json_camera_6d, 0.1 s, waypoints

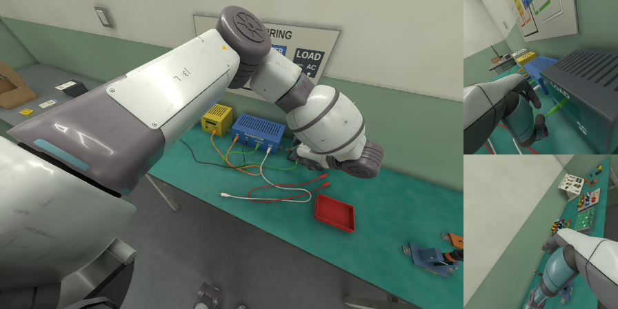R 591 279 187, -2 -64 77, 99 8 9, 119, tips 21 -14 152, 30 130 154, 6 130 155. L 300 36 677, 2 46 89, 76 57 -31, 6, tips 24 -40 133, 26 -77 136, 8 -54 93. Base. Head 26 51. Camera 623, 0 -63 -77
{"right": {"position": [0.591, 0.279, 0.187], "rotation": [0.125, -0.765, -0.632, 0.992, 0.085, 0.093], "gripper": 0.119, "thumb": [0.021, -0.014, 0.152], "index": [0.030, 0.130, 0.154], "middle": [0.006, 0.130, 0.155]}, "left": {"position": [0.300, 0.036, 0.677], "rotation": [0.651, -0.681, 0.337, 0.759, 0.571, -0.312], "gripper": 0.006, "thumb": [0.024, -0.040, 0.133], "index": [0.026, -0.077, 0.136], "middle": [0.008, -0.054, 0.093]}, "base": [0.000, 0.000, 0.000], "head": [0.453, 0.886]}

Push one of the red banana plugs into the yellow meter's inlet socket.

{"right": {"position": [0.591, 0.279, 0.186], "rotation": [0.126, -0.763, -0.634, 0.992, 0.088, 0.091], "gripper": 0.119, "thumb": [0.021, -0.014, 0.152], "index": [0.030, 0.130, 0.154], "middle": [0.006, 0.130, 0.155]}, "left": {"position": [0.360, 0.072, 0.673], "rotation": [0.697, -0.649, 0.306, 0.717, 0.619, -0.320], "gripper": 0.006, "thumb": [0.024, -0.040, 0.134], "index": [0.026, -0.077, 0.135], "middle": [0.009, -0.054, 0.093]}, "base": [0.000, 0.000, -0.001], "head": [0.438, 0.882]}
